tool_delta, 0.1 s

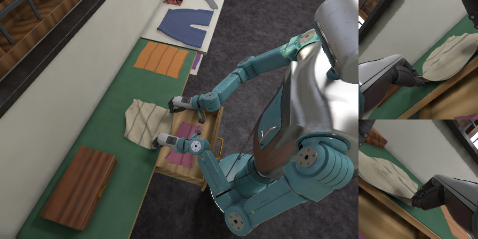R 0 878 602, -42 90 13, -86 -44 26, 0, tips 14 40 125, 22 48 125, 4 48 126. L -57 877 411, -42 90 12, 86 43 -25, 0, tips 15 -43 126, 17 -52 126, 4 -45 124. Base. Camera 1696, 3 85 53, 100 -4 0

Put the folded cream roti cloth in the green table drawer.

R500512487508500500500t503521491i498487494m501493496 L500488488492500500500t502478492i503518493m501505497
